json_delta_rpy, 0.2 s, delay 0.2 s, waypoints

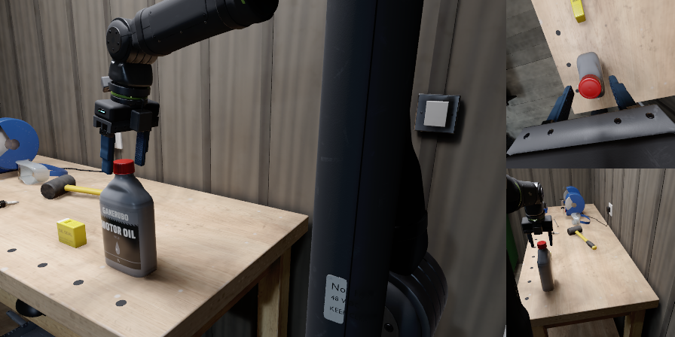R 69 500 223, 0 21 -98, 100 0 0, 66. Camera -386 -56 394, 83 49 -25, 51 -86 2

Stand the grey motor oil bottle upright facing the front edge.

{"arm": {"position": {"x": 4.9, "y": -8.5, "z": 70.0}, "rotation": {"roll": 0.1, "pitch": 0.0, "yaw": 0.0}}}
